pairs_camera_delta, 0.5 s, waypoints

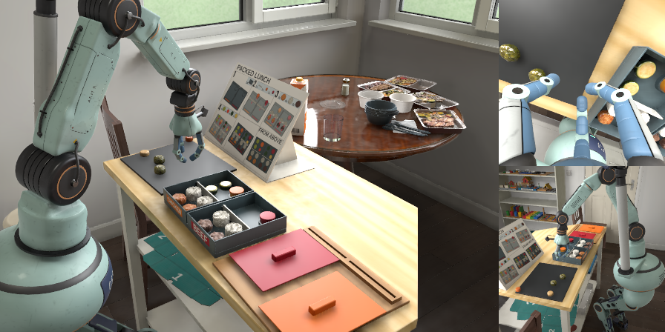R -191 -30 1508, -3 84 54, 45 50 -74, 35, tips 0 -46 147, 13 7 146, -13 8 147. Base. Camera 752, 0 -89 -45

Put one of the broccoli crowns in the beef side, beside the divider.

position x=-89 y=+5 z=+59 rotation rx=-2.7 ry=-8.0 rz=-4.9 grip=-1 thumb thumb_x=+0 thumb_y=+0 thumb_z=+0 index index_x=+0 index_y=+0 index_z=+0 middle middle_x=+0 middle_y=+0 middle_z=+0 | base forward=+0 left=+0 turn_left=+0.0
